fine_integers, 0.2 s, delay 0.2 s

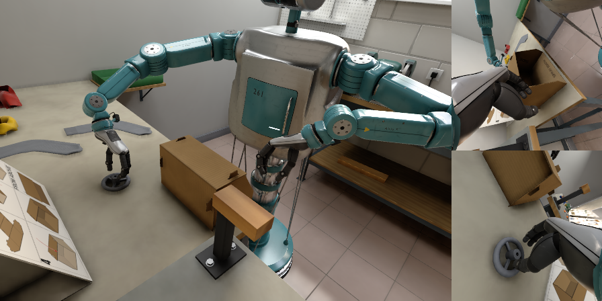R 582 -281 53, 22 2 -97, -8 100 0, 46, tips 15 16 125, 21 77 126, 4 77 126. L 378 171 173, 38 -4 -92, -1 100 -5, 30, tips 15 -24 124, 21 -69 125, 4 -69 125. Base. Camera 942 394 588, -71 -48 -52, -61 79 9
58184,-28148,5314,-1215,29113,186,4598,1507,1629,12458,2130,7715,12565,406,7739,12550,37838,17120,17309,-249,27506,-688,2954,1453,-2439,12422,2075,-6899,12526,387,-6888,12483,0,0,0

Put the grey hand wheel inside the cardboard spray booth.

58201,-28168,4360,-1194,29102,159,3387,1507,2229,12458,2130,7115,12565,406,7239,12550,37834,17126,17315,-225,27505,-699,2963,1465,-2446,12423,2066,-6852,12469,389,-6896,12479,-3,3,0
